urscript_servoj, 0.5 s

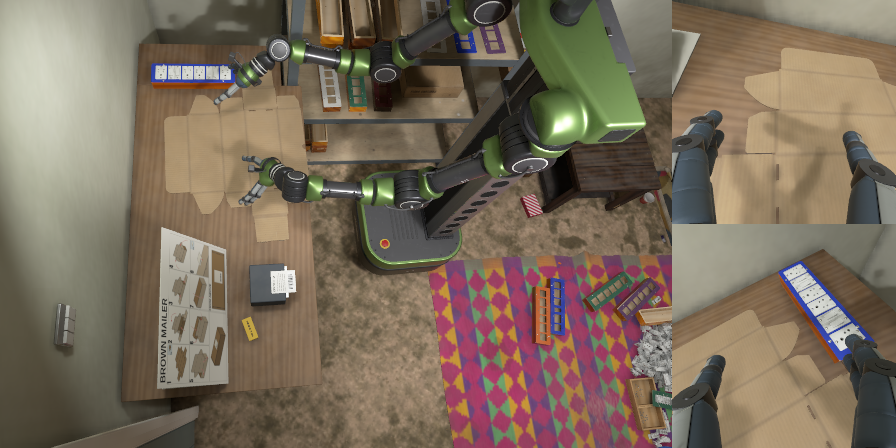R joints 8 27 72 41 -53 81, 802 -273 956, 65 -20 -74, -40 -91 -11, 126, tips 0 -75 146, 12 74 147, -12 74 147. L joints -7 25 68 52 -59 64, 760 55 907, 67 -13 -73, -8 -99 10, 126, tips 0 75 145, 12 -74 147, -12 -74 147. Torso joints 666. Base. Camera 733 693 2367, -16 -30 -94, -98 12 13
servoj([0.1320, 0.4791, 1.2638, 0.7198, -0.9327, 1.4173]) # right
rq_move(0) # right
set_thumb([0.000, -0.075, 0.146]) # right
set_index([0.012, 0.074, 0.147]) # right
set_middle([-0.012, 0.074, 0.147]) # right
servoj([-0.1247, 0.4388, 1.1862, 0.9078, -1.0211, 1.1198]) # left
rq_move(0) # left
set_thumb([0.000, 0.075, 0.145]) # left
set_index([0.012, -0.074, 0.147]) # left
set_middle([-0.012, -0.074, 0.147]) # left
set_torso([0.666])
set_base([0.000, 0.000, 0.0000])

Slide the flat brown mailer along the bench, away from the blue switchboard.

servoj([0.1316, 0.4813, 1.2830, 0.7092, -0.9486, 1.4352]) # right
servoj([-0.1257, 0.4356, 1.2103, 0.8974, -1.0333, 1.1395]) # left
set_torso([0.628])
set_base([0.000, 0.000, 0.0001])
